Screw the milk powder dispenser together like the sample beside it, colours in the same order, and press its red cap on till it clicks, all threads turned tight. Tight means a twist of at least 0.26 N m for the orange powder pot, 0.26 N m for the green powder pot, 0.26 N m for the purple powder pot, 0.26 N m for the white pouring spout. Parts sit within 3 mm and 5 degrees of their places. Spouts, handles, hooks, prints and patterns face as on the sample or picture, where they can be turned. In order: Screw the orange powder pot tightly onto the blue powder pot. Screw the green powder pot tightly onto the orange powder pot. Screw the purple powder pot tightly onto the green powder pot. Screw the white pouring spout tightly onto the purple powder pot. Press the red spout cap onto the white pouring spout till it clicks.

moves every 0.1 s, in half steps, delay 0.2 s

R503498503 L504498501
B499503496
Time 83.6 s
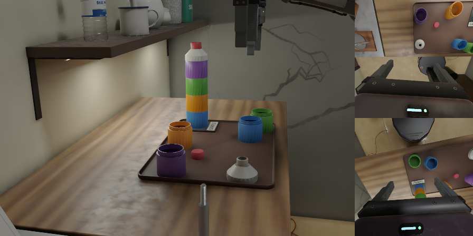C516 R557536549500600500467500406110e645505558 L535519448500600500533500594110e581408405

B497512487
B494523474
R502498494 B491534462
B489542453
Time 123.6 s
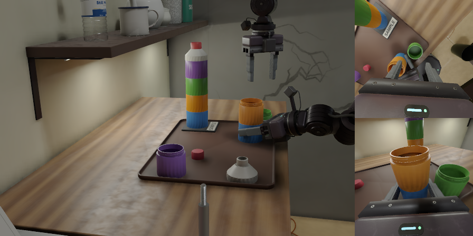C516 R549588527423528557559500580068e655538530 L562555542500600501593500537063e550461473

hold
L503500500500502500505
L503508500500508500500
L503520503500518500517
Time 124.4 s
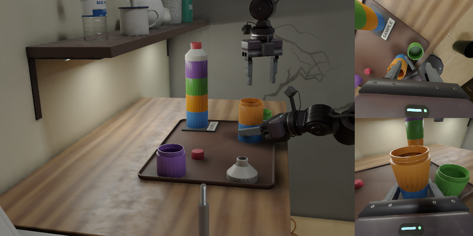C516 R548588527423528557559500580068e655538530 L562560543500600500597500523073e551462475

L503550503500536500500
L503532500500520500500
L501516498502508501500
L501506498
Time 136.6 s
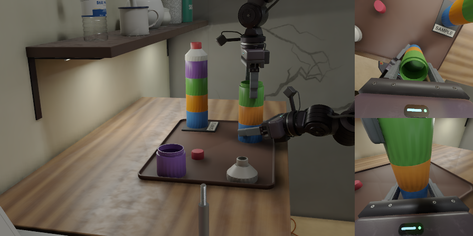C516 R549589527424528559561500579068e654538529 L552562525500600500502500600069e545449463

hold
hold
hold
hold
L503484500500488500500
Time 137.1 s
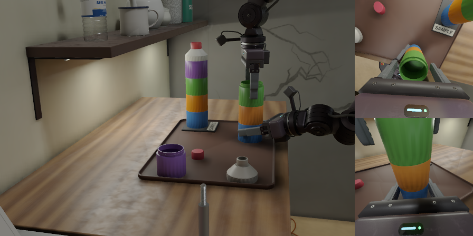C516 R548588527423528557559500581068e655538530 L552562524500600500504500600089e545449463

L503468497500474500500
L498448493500452500500
L489438485500432500500
L470454465500418500500e480488452
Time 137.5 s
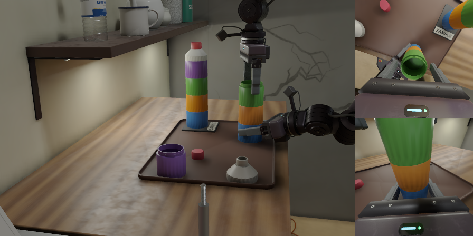C516 R548588527423528557559500580068e655538530 L552558524500600500490500599089e545447462

L449480445500410500500
L430510427500408500500
L418532414500406500500
L413540410500406500500
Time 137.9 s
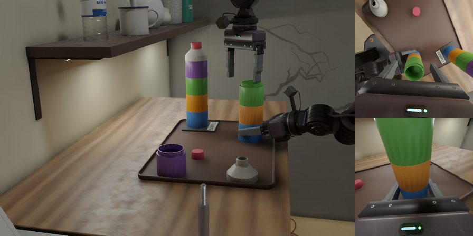C516 R549588527423528557559500581068e655538530 L543550516500600500433500574089e540445451

L413540410500408500500
L414540409500408500500
L413540410500408500500
L415540412500408500500
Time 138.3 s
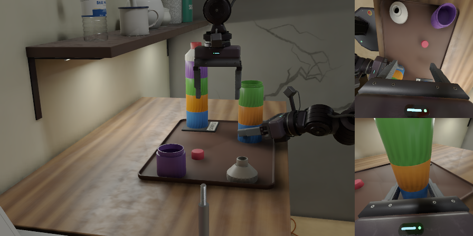C516 R548589527423528557559500580068e655538530 L523559496500600500401500512089e533453433

L416540413499408502500
L424540422499418502500
L437540435500432503500
L460532457500454503500
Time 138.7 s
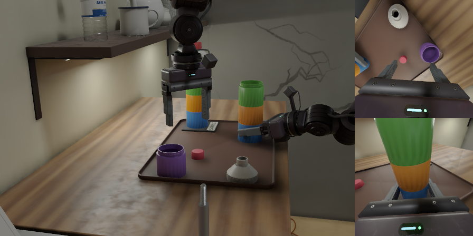C516 R548589527423528557559500580068e655538530 L504569476501600500416500445089e532462419

L479524475500474500500
L494514492500490500500
hold
hold
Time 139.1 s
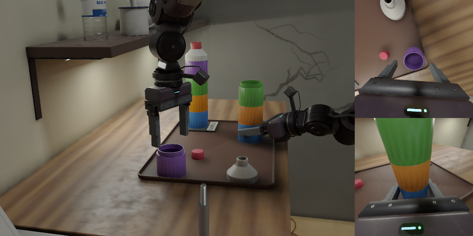C516 R548588527423528557559500580068e655538530 L495576468501600500437501422089e532467415

L503498500
hold
hold
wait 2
L504496501
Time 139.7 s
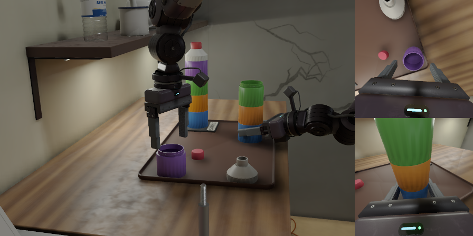C516 R548589527423528557559500580068e655538530 L495576468500600500437500422089e532468415

hold
L504496501
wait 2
L503508500
L503522500500500500496
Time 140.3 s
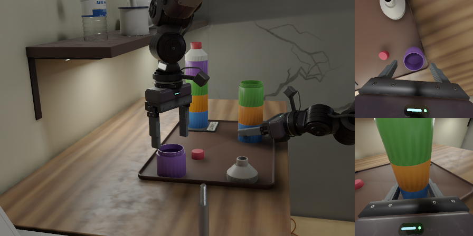C516 R548588527423528557559500580068e655538530 L496576468500600500437500422089e532468415

L504538501
L503546503500500500493
L503542500
L503530500
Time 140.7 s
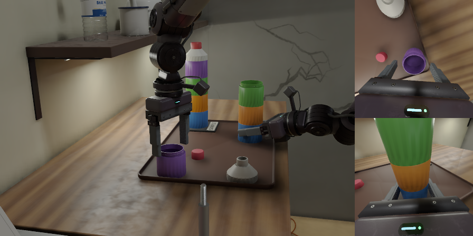C516 R548588527423528557559500580068e655538530 L496582468501600500437500422089e532470417

L503518500
L503508500500500503481
hold
hold
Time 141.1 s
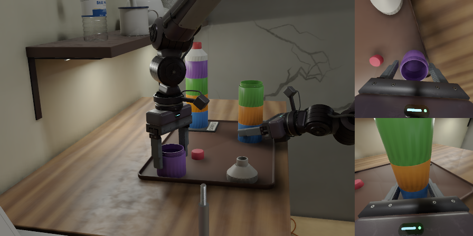C516 R548588527423528557559500580068e655538530 L496589469500600500437500422075e532474420

hold
L503498500500500500493
L503496500500496500504
L507486504500486500500
L512470510500470500500
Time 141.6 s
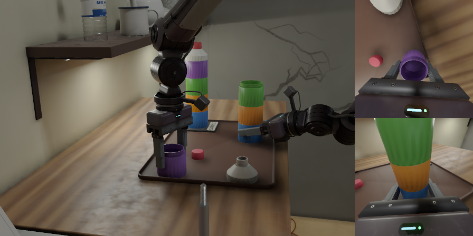C516 R548589527423528557559500580068e655538530 L496589468500600500437500422068e532475420

L528450526500442500500
L545432540500418500500
L556424554500404500500
L564422561500396500500
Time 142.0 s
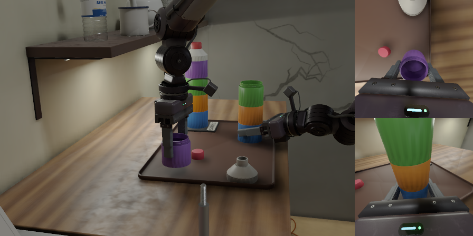C516 R548589527423528557559500580068e655538530 L500581472500600500466500406068e532473417

L569424564498394499500e497490526
Re500500500 L568424566500394497500e498484534
L564424563501396498500
L563426559500398500500
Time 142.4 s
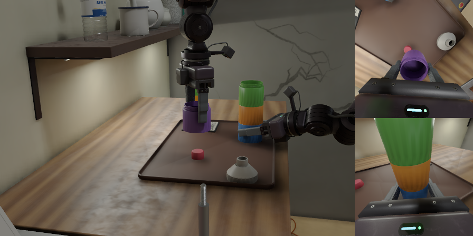C516 R548589527423528557559500580068e655538530 L513565486500600500542500409068e532471418

L564430561500400500500e501466552
L564432561500402497500e504438558
L564436561500402497500e510434563
L567450563500402500500e513454565
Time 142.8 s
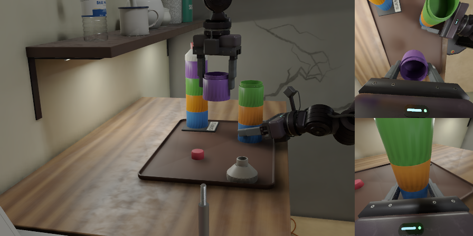C516 R548588527423528557559500580068e655538530 L527549499499600500593501463068e531466426

L570466566500402500500e518462569
L574482571501404498500e529454584
L574494571500406500500e538450586
L560504557500426500500e531474567
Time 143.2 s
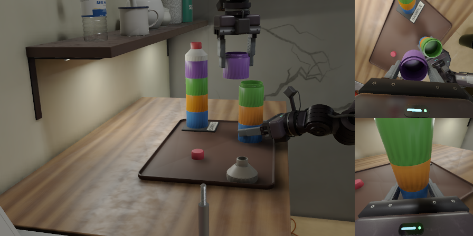C516 R548589527423528557559500580068e655538530 L541540513500600500594500535068e534454440

L540508536501452498500e515502541
L519508515501476498500
L505504504
L501502498
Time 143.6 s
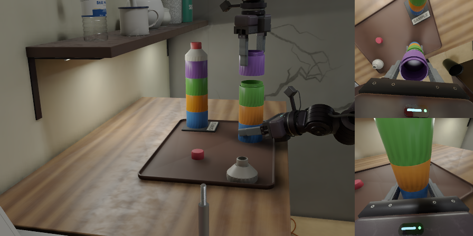C516 R549588527423528557559500580068e655538530 L552541524500600500567500574068e540448454

hold
hold
hold
L501510498
L501520496
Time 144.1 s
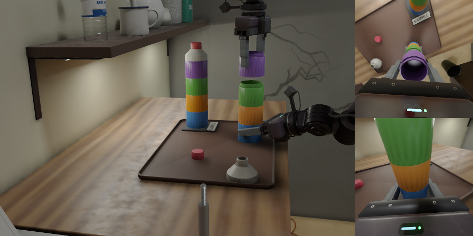C516 R548588527423528557559500580068e655538530 L552541524500600500566500575068e541449455

L503522497
L503520500
L503516500
L503510500502504501500
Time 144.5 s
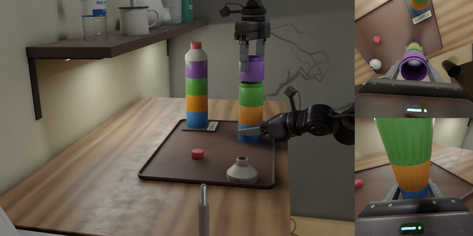C516 R548589527423528557559500580068e655538530 L552545524500600500566500575068e540451455

L501506498502526501500
L501502498500552500500
L501500498499578502500e511480512
L503500500499594502500
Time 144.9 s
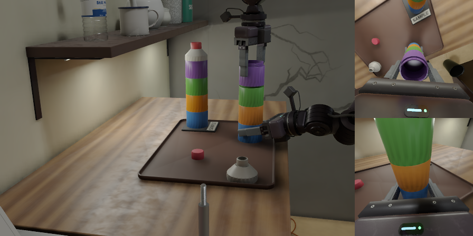C516 R548589527423528557559500580068e655538530 L552548524500600501572500569068e540452456

L503500500500602500500
L501500498500602500500e515474513
L501500498502602501500
L501500498502604501500
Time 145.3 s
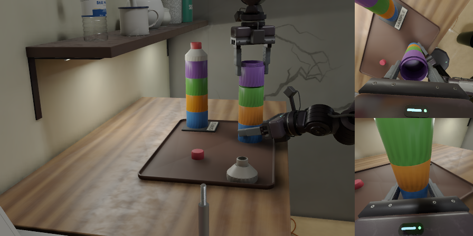C516 R548589527423528557559500580068e655538530 L552548524500600500600500510068e542448457

L503500500499604502500e517476514
L503500500499602502500e514484514
L503500500500602500500
L501500498500602500500e503500505
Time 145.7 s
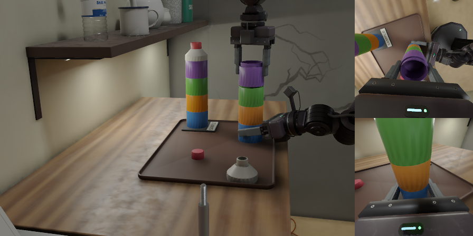C516 R548589527423528557559500580068e655538530 L552548524500600500577500437068e545441459

L503500500500604500500
L503500500500602500500e499508504
L503500500500602500500
L501500498500602500500e499508504
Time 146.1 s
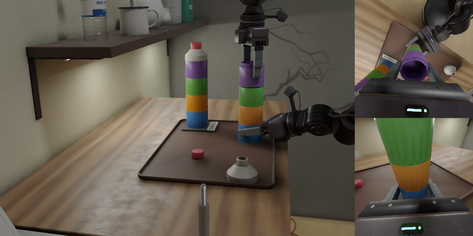C516 R548589527423528557559500580068e655538530 L552548524500600500511500401068e547439459

L503500500500604500500e497508503
L503500500500604500500e502504507
L503500500500602500500e501506506
L503500500500602500500
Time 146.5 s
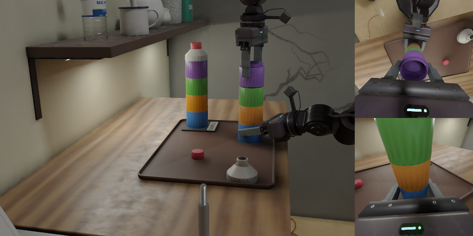C516 R548589527423528557559500580068e655538530 L552548524500600500438500422068e546440459

L501500498500604500500e502502504
L504500498500604500500e497506500
L503500497500602500500e500504503
L501500498500602500500e499506504
